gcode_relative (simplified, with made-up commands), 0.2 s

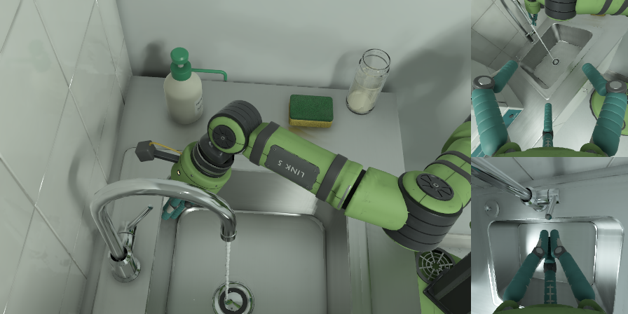R 560 -489 135, 47 -17 -86, -31 -95 2, 5. L 383 29 314, 18 -87 -46, -98 -21 2, 102. Camera 740 -142 956, -35 -37 -86, -75 66 2

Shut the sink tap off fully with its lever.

T1 G91 G1 X9.4 Y-9.0 Z-1.7 A0.0 B0.0 C0.0 S7.6
